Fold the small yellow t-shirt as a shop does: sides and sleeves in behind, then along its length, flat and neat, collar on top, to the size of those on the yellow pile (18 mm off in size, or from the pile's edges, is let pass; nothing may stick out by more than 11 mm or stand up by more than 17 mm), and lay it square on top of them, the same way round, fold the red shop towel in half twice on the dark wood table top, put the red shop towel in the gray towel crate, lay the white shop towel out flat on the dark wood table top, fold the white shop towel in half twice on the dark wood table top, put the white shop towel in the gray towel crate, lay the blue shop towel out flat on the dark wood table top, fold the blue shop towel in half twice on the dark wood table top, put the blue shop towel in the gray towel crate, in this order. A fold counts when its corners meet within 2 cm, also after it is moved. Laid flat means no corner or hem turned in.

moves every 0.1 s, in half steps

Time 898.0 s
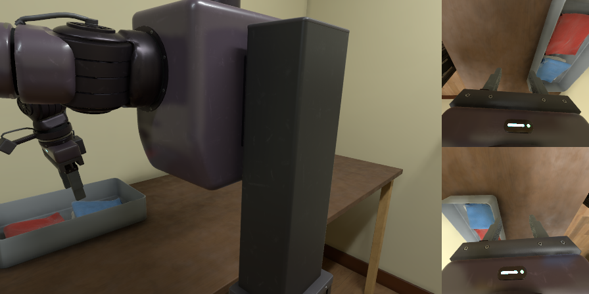C514 R463569449478597492571510431060e530491506 L418569402507597522429490569059e391495318

hold
hold
hold
hold
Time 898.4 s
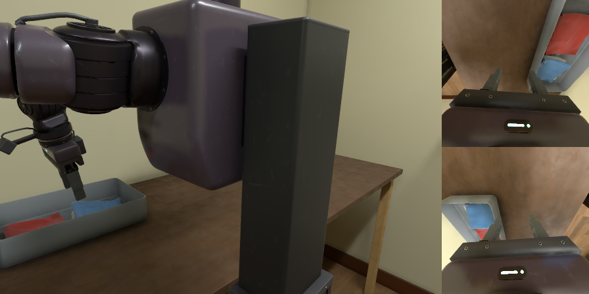C514 R464569449478597492571510431060e530491506 L418569402507597522429490569059e391495318

done
